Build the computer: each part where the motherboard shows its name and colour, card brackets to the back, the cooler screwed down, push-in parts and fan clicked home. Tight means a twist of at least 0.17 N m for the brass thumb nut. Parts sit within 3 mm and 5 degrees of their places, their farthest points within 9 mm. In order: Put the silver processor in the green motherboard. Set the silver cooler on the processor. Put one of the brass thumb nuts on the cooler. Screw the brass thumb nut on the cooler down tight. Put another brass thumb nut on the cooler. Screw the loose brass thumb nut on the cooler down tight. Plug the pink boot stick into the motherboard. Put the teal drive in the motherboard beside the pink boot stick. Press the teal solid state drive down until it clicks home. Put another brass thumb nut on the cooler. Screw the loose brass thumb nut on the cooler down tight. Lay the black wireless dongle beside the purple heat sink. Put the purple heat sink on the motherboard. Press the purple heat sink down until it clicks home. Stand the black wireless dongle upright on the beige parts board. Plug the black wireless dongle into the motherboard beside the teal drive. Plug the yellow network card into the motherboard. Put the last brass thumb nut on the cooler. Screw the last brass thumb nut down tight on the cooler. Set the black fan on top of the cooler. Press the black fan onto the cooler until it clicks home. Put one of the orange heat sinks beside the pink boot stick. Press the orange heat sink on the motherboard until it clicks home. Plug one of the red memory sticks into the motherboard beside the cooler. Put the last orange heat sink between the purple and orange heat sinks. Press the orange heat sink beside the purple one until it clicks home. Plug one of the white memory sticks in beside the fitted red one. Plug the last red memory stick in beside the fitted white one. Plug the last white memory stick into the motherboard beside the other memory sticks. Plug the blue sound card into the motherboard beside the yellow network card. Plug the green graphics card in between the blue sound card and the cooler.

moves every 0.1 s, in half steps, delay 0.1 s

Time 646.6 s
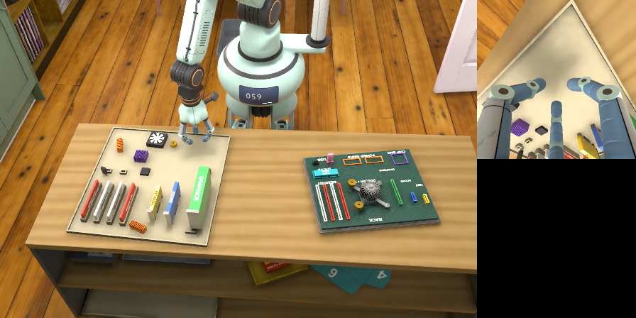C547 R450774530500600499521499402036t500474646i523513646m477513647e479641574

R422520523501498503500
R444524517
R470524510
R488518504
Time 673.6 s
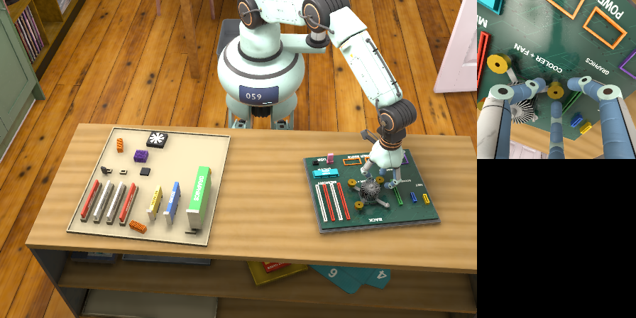C547 R593778484501600499599499512037t500473646i523513646m477514646e551676550

R497502501500484500500
R500500500
hold
hold
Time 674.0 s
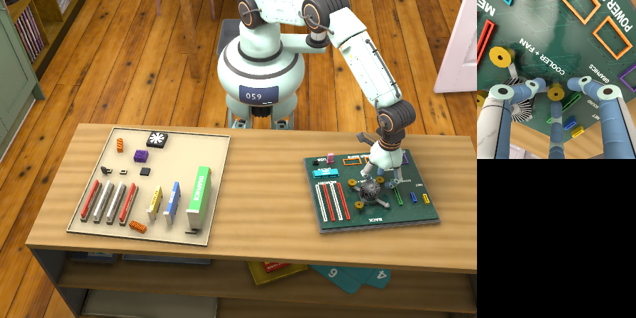C547 R593779484501600499597499525037t500473646i523513646m477514646e551677550

Rt500504500i496498500m504498500
hold
Rt500504500m504498500
Rt500504500i496498500m504498500
Rt500504500i496498500m504498500
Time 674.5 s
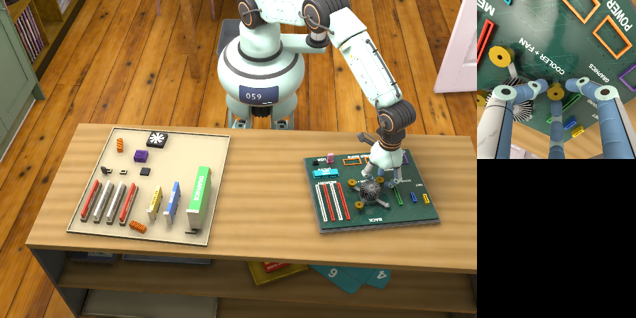C547 R593779484501600499597499524030t500477646i520512646m480512646e551677550

Rt500504500i496498500m504497500
Rt500505500i496498500m504497500
Rt500499500i496498500m504497500
Ri496498500m499500500
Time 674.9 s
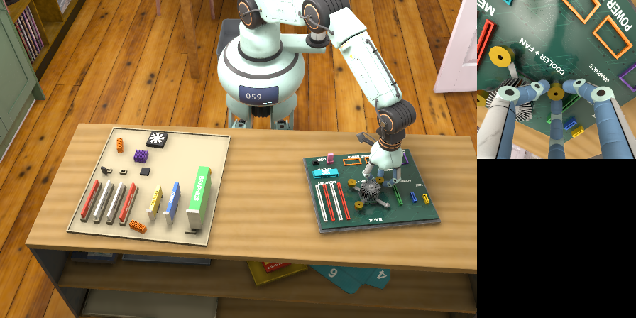C547 R593779484501600499597499524022t500481647i516509646m483510647e551677550

Rt500506498i495497498m506496497
Rt500516493i484491490m517490490
Rt500519491i480488486m522488486
R500500500500506500500
R500500500500530500500i481489488m521488487
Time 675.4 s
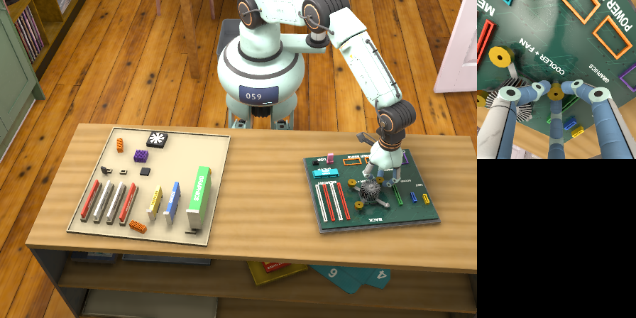C547 R593779484501600499597499524018t500482646i514508646m485509646e551677550

R500500500500558500500
R500500500500570500500t500517492i479490487m521487487
R500498500500572500500t500516492i480492488m519487488
R500498500500572500500
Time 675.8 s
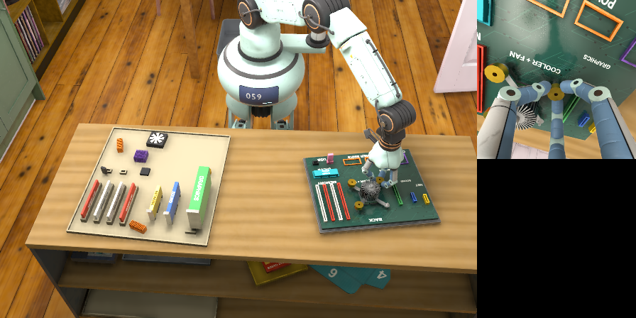C547 R593779484501600499599499488017t500483646i514506646m486510646e551677550

R500500500500568500500i479493488m519486487
R500500500500542500500
hold
R500498500501502498500
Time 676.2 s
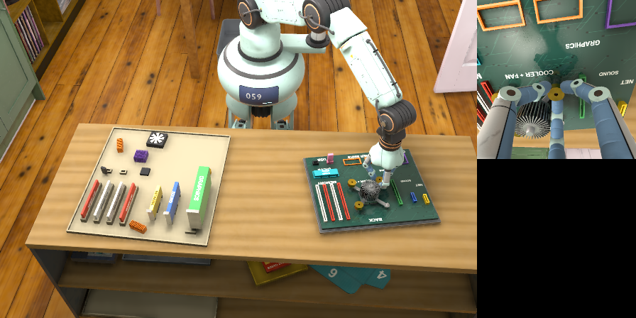C547 R593779484501600499584499446017t500483646i514507646m486510646e551677550

hold
R500500500500500500500
hold
Ri479494488
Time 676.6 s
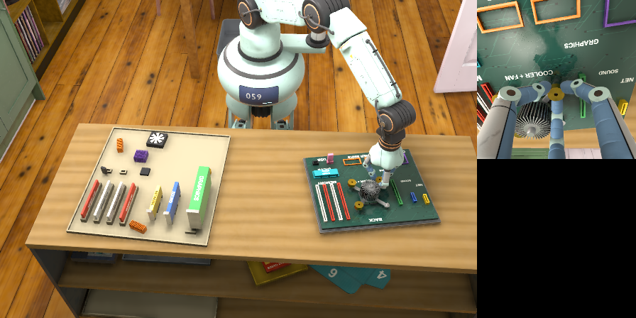C547 R593779484501600499584498446017t500483646i514507646m485510646e551677550

hold
hold
hold
R500498500500496500500t500510496i487496494m512491494
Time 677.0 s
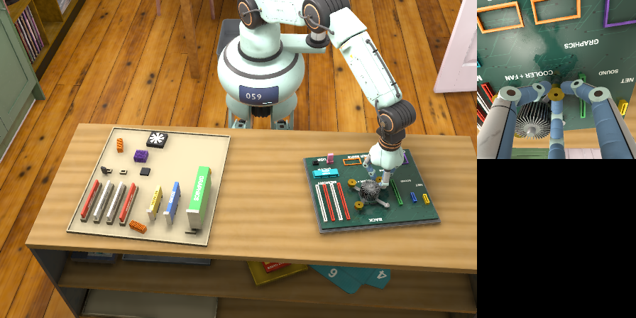C547 R593779484501600499584498446017t500483646i514508646m485510646e551677550

R500498500500486500500t500502499i498499499m502498499
R500500500500452500500t500498500i502501500m499501500
R500500500500416500500t500496500i503502500m497502500
R500500500500398500500t500494500i507503500m495504500
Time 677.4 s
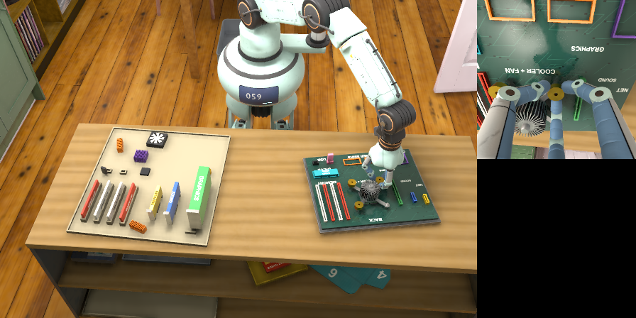C547 R593779484501600499595499468022t500481646i515509646m483510647e551676550

R500500500500402500500t500493500i507504500m495504500
R500500500500438500500t500496500m496502500
R500500500500478500500
hold
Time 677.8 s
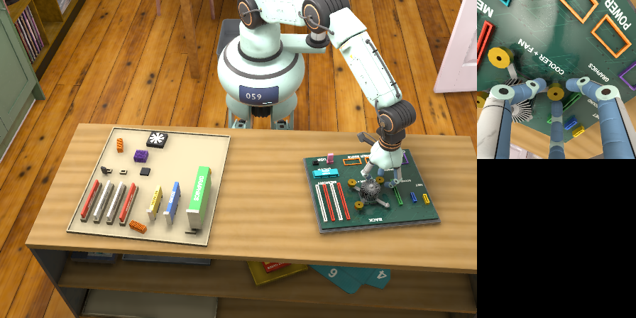C547 R593779484501600499597499524035t500474646i522512646m478513647e551677550

hold
Rt500505500i497498500m504497500
hold
Rm504497500
Rt500505500i496498500m505497500
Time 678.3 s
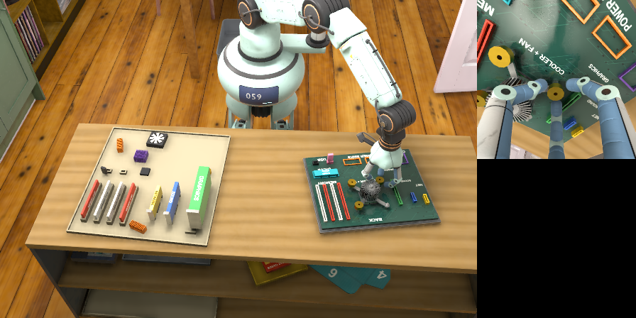C547 R593779484501600499597499524030t500478646i521512646m480512647e551677550

Rm505497500
Rt500504500i497498500
Rt500499500i496498501m501500500
hold
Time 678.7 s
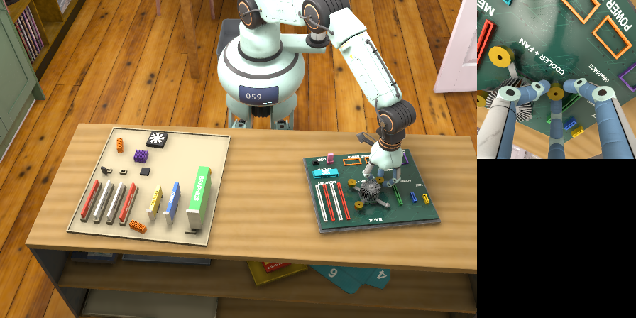C547 R593779484501600499597499524022t500481647i517510646m484509647e551677550

Ri496498500
Rt500506498i494497497m508495497
Rt500515494i484491490m518489490
Rt500521489i476487483m526485482
R500500500500504500500t500517492i480489487m522488486
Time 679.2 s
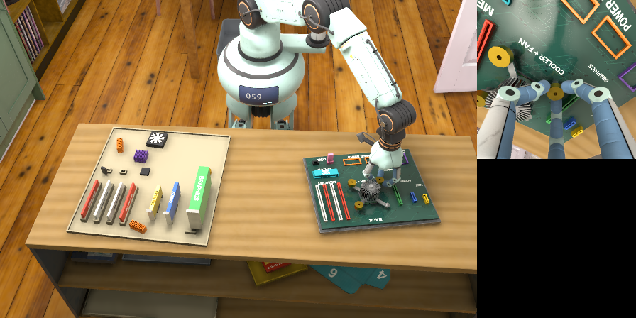C547 R593779484501600499597499524019t500482646i514508647m485509647e551677550

R500500500500522500500i481489488
R500498500500544500500m521487487
R500498500500554500500
R500500500500554500500
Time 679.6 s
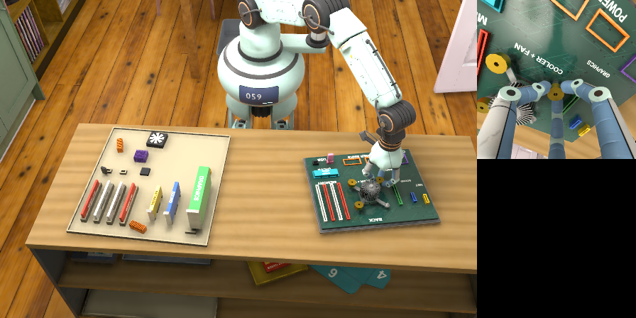C547 R593779484501600499600499508018t500483646i514507646m486509646e551677550

R500498500500554500500
R498498499500554500500i480491488
R498500499500556500500
R499498502500552500500
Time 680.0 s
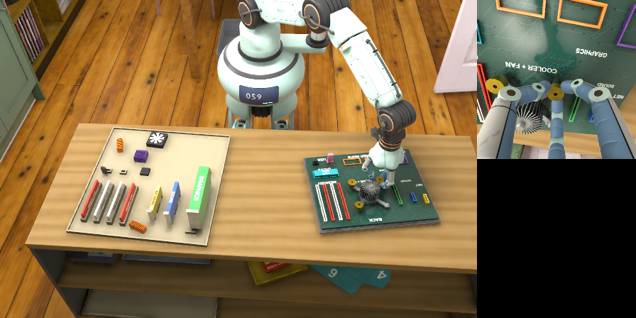C547 R593779484501600499595499468018t500483646i515507646m486509646e551677550

R499498502502532501500
Rt500516491i478490486m522485485
Rt500519490i476488484m524483482
Rt500521489i473487482m527482480
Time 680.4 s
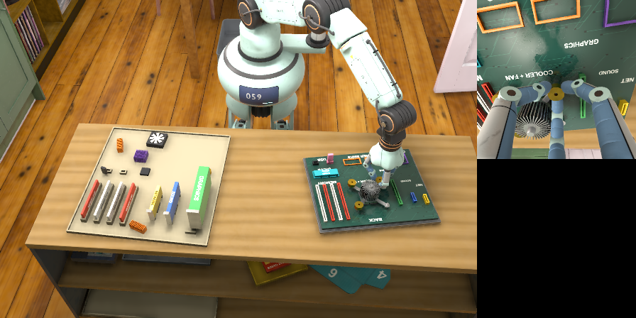C547 R593779484501600499584499445018t500483646i514508646m486510647e551677550

Rt500517491i478489486m522485485
R500498500500496500500t500506497i492496496m508494496
R500498500500486500500t500498500i501500500m499500500
R500498500498452499500t500496500i503501500m497502500
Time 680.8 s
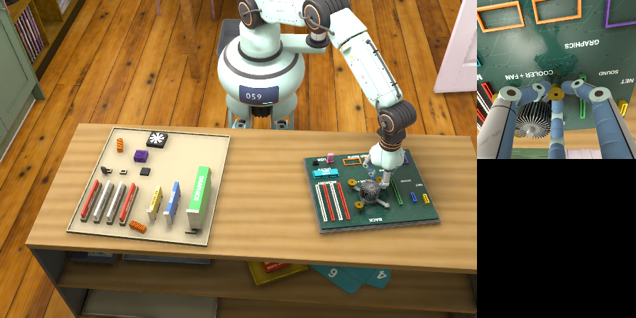C547 R593779484501600499585499448018t500483646i515509646m485510647e551677550

R500500500498416499500t500495500i504502500m496503500
R500500500500398500500t500492500i507504500m493504499
R500500500500404500500
R500500500500438500500t500497500m496501500
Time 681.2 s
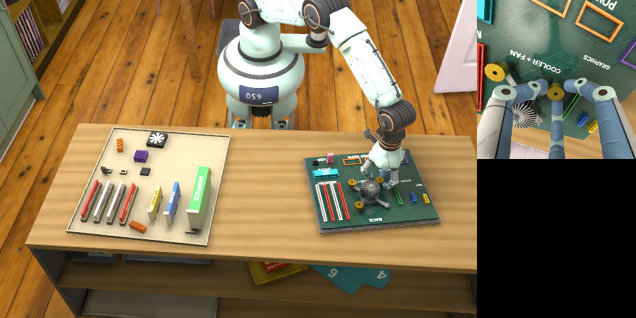C547 R593779484501600499600499506031t500476646i520511646m480513646e551677550

hold
hold
hold
Rt500504500i496498500m504497500
hold
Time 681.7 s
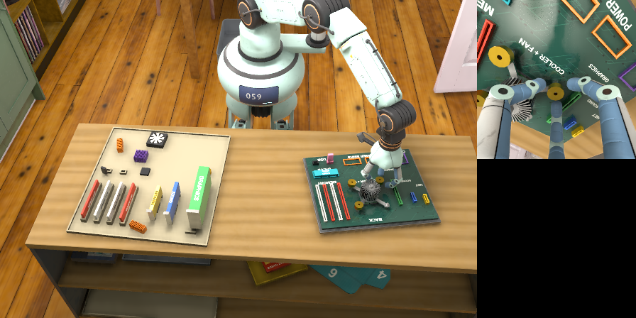C547 R593779484501600499597499524036t500474646i523513647m477513647e551677550

Ri496498500m504497500
Rt500504501i496497500m505497500
Rt500504501i496498500m505498500
Rt500504500i496498500m505498500
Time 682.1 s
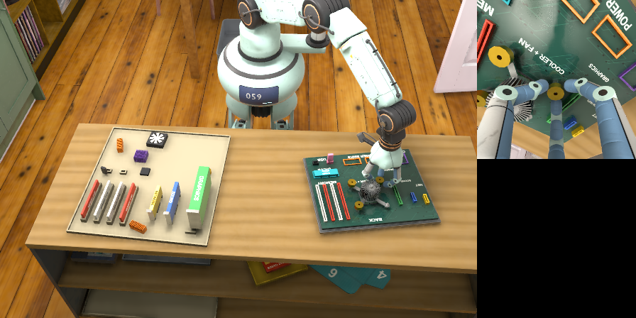C547 R593779484501600499597499524025t500479647i518510647m482510647e551677550

Rt500506500i496498500m505497500
Rt500501500i496497500m500499500
Rt500509496i490494495m511493494
Rt500517490i479488486m522487485
Rt500519490i479488486m523487485
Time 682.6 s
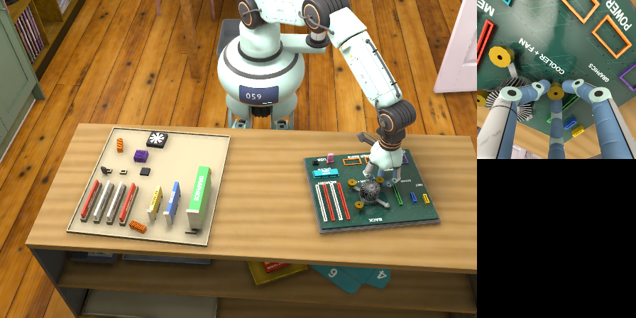C547 R593779484501600499597499524020t500481647i515509647m484509647e551677550

Rt500517491i481489487m521488486
R500500500500512500500i482489488m521488487
R500500500500534500500
R500498500500548500500m520487487
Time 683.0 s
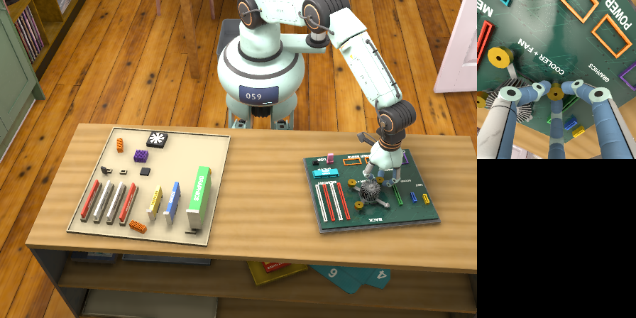C547 R593779484501600499598499520017t500482646i514509646m486509646e551677550

R499498502500552500500
R499498502500554500500
R499498502500556500500t500517491i479489486m519485486
R499498502502554501500t500519490i476487484m522483484
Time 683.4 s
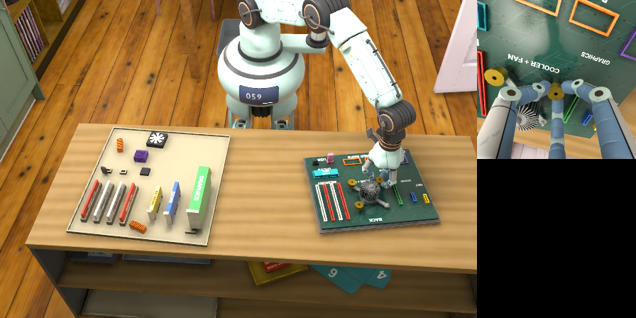C547 R593779484501600499598499482017t500483646i515508646m487510646e551677550

R499498502502554501500t500521488i474486482m524481481
R499498502500542500500t500522487i473485481m525481480
R499498502500520500500m525480480
Ri473486481
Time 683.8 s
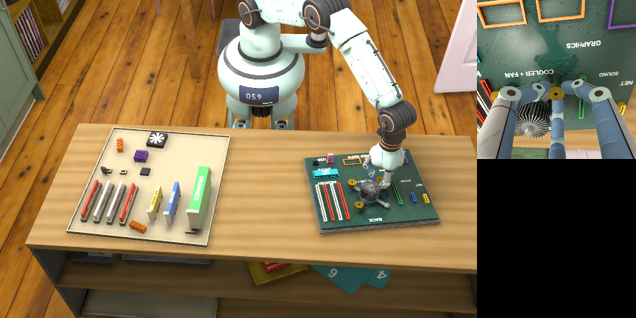C547 R593779484501600499585499447017t500483646i514508646m487510646e551677550

hold
hold
R499498502500498500500t500512495i485492492m513489492
R499498502500486500500t500499500i499500500m501500500
R499498502500450500500t500498500i502501500m498501500
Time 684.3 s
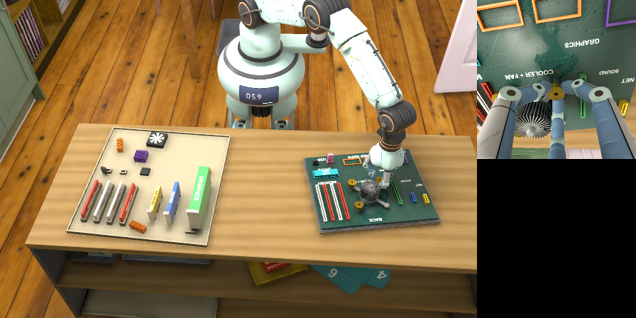C547 R593779484501600499585499447018t500483646i515508646m487510646e551677550

R499500502500416500500t500496500i503502500m497502500
R499500502500400500500t500493499i506503499m494503499
R500500500500402500500t500492500i506503500m493503499
R500500500500440500500t500496500m493502499
